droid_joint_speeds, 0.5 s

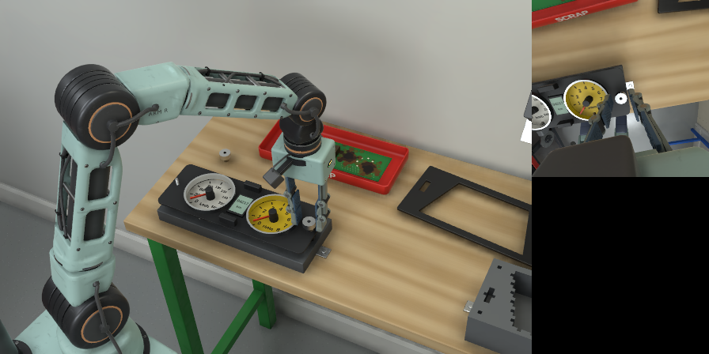R joints 16 13 -5 108 1 59 -33, 435 -148 61, 0 0 -100, 19 -98 0, 36. Torso joints 256. Base. Camera -358 -755 1163, 53 47 -70, 59 -80 -9

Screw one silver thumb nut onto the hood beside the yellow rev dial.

[0.22, 0.00, 0.26, 0.00, -0.08, 0.00, -2.02, 0.74, 0.000, 0.000, 0.000, 0.000]
